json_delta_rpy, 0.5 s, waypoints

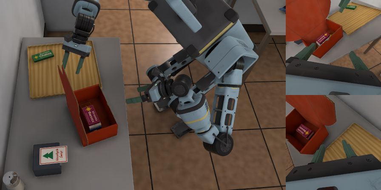R 673 -111 123, 54 43 -73, 64 -77 2, 55. L 503 151 150, 64 -52 -57, -77 -48 -42, 110. Base. Camera 958 743 1221, -37 -44 -82, -85 51 11

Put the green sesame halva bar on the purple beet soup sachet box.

{"right": {"position": {"x": 14.2, "y": -176.2, "z": -36.4}, "rotation": {"roll": 1.7, "pitch": -0.9, "yaw": -34.0}}, "left": {"position": {"x": -0.1, "y": -0.1, "z": 0.3}}, "base": {"forward": 0.0, "left": 0.2, "turn_left": 0.0}}
